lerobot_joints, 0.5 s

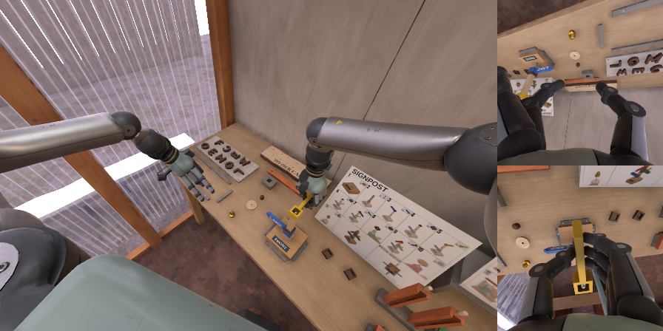R joints 98 1 -121 71 -69 17 -85, 575 -28 239, -3 -9 -100, -41 -91 9, 6, tips 0 -13 145, 23 11 147, 0 11 147, -23 11 147. L joints 85 86 -98 113 -51 6 -17, 495 372 283, 33 -38 -87, 71 71 -4, 49, tips 0 35 145, 23 -102 129, 0 -32 146, -23 -101 131. Torso joints 928. Base. Camera 130 33 835, 64 26 -73, 37 -93 0
{"right_j1.pos": 98.5, "right_j2.pos": 0.7, "right_j3.pos": -120.7, "right_j4.pos": 71.2, "right_j5.pos": -68.7, "right_j6.pos": 17.4, "right_j7.pos": -84.8, "right_grip.pos": 5, "right_thumb_x.pos": 0.0, "right_thumb_y.pos": -13.2, "right_thumb_z.pos": 144.8, "right_index_x.pos": 23.0, "right_index_y.pos": 10.6, "right_index_z.pos": 146.8, "right_middle_x.pos": 0.0, "right_middle_y.pos": 10.7, "right_middle_z.pos": 146.8, "right_ring_x.pos": -23.0, "right_ring_y.pos": 10.7, "right_ring_z.pos": 146.6, "left_j1.pos": 85.0, "left_j2.pos": 85.5, "left_j3.pos": -97.6, "left_j4.pos": 112.7, "left_j5.pos": -50.8, "left_j6.pos": 6.4, "left_j7.pos": -17.3, "left_grip.pos": 39, "left_thumb_x.pos": 0.0, "left_thumb_y.pos": 34.6, "left_thumb_z.pos": 144.9, "left_index_x.pos": 23.0, "left_index_y.pos": -102.0, "left_index_z.pos": 129.4, "left_middle_x.pos": 0.0, "left_middle_y.pos": -32.1, "left_middle_z.pos": 146.5, "left_ring_x.pos": -23.0, "left_ring_y.pos": -100.8, "left_ring_z.pos": 130.9, "t1.pos": 927.8, "forward.pos": 0.0, "left.pos": 0.0, "turn_left.pos": 0.0}

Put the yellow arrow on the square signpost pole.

{"right_j1.pos": 97.8, "right_j2.pos": 0.5, "right_j3.pos": -121.0, "right_j4.pos": 70.7, "right_j5.pos": -68.2, "right_j6.pos": 17.0, "right_j7.pos": -84.9, "right_grip.pos": 0, "right_thumb_x.pos": 0.0, "right_thumb_y.pos": 8.8, "right_thumb_z.pos": 133.8, "right_index_x.pos": 23.0, "right_index_y.pos": -1.7, "right_index_z.pos": 141.7, "right_middle_x.pos": 0.0, "right_middle_y.pos": -2.5, "right_middle_z.pos": 141.2, "right_ring_x.pos": -23.0, "right_ring_y.pos": -2.7, "right_ring_z.pos": 140.8, "left_j1.pos": 85.0, "left_j2.pos": 85.5, "left_j3.pos": -97.6, "left_j4.pos": 112.7, "left_j5.pos": -50.8, "left_j6.pos": 6.4, "left_j7.pos": -17.3, "left_grip.pos": 39, "left_thumb_x.pos": 0.0, "left_thumb_y.pos": 35.2, "left_thumb_z.pos": 145.0, "left_index_x.pos": 23.0, "left_index_y.pos": -101.9, "left_index_z.pos": 129.3, "left_middle_x.pos": 0.0, "left_middle_y.pos": -31.5, "left_middle_z.pos": 146.4, "left_ring_x.pos": -23.0, "left_ring_y.pos": -102.8, "left_ring_z.pos": 129.5, "t1.pos": 927.8, "forward.pos": -0.1, "left.pos": 0.0, "turn_left.pos": 0.0}
